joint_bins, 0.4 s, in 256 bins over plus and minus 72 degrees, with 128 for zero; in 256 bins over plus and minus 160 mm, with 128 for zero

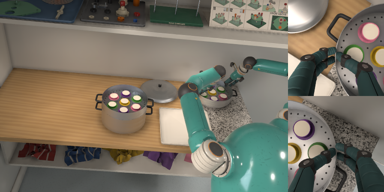R joints 122 95 -98 102 -90 60 -55, 586 -392 79, 42 -1 -91, 1 -100 1, 0, tips 0 -7 145, 12 6 146, -12 6 146. L joints 130 13 -85 62 -99 79 -12, 584 -160 78, 43 0 -91, -1 -100 0, 0, tips 0 7 145, 12 -6 146, -12 -7 147. Torso joints 391. Base. Camera -405 895 1097, 65 -45 -61, -50 -86 10

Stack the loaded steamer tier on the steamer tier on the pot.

143 117 129 125 132 141 137 1 128 128 128 128 128 128 128 128 128 132 145 132 140 133 133 121 0 128 128 128 128 128 128 128 128 128 127 128 128 128
